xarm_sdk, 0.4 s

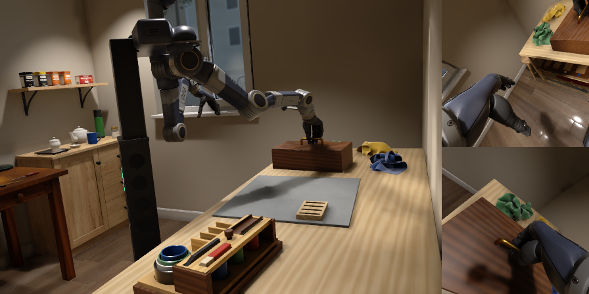R 682 -17 119, 0 0 -100, 77 64 0, 0, tips 15 38 125, 21 52 126, 4 50 125, -13 51 122, -28 56 109. L 306 335 264, 0 0 -100, -97 -25 0, 96, tips 15 12 123, 21 -106 124, 4 -106 125, -13 -107 122, -28 -104 102. Base. Camera -220 -1501 432, 29 94 -18, 95 -31 -9
right.set_servo_cartesian([682.4, -17.4, 119.1, -179.9, -0.1, 129.9])
right.set_gripper_position(0)
right.move_thumb(15.1, 37.6, 124.8)
right.move_index(21.2, 52.2, 126.2)
right.move_middle(3.9, 49.9, 125.4)
right.move_ring(-13.1, 50.7, 122.2)
right.move_little(-27.9, 56.3, 108.9)
left.set_servo_cartesian([306.4, 335.0, 263.9, 179.9, 0.0, -75.7])
left.set_gripper_position(850)
left.move_thumb(15.0, 12.0, 123.1)
left.move_index(21.1, -105.7, 124.2)
left.move_middle(4.0, -106.2, 125.3)
left.move_ring(-12.6, -106.9, 121.5)
left.move_little(-28.2, -104.4, 102.2)
base.move(0.0, 0.0, 0.0)

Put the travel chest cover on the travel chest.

right.set_servo_cartesian([682.1, -17.8, 125.7, -180.0, -0.1, 129.8])
right.move_thumb(19.2, 70.9, 106.9)
right.move_index(18.9, 30.3, 115.9)
right.move_middle(4.9, 41.7, 120.2)
right.move_ring(-11.7, 43.4, 119.4)
right.move_little(-27.4, 54.3, 108.7)
left.set_servo_cartesian([306.3, 334.7, 264.0, 179.9, 0.1, -75.7])
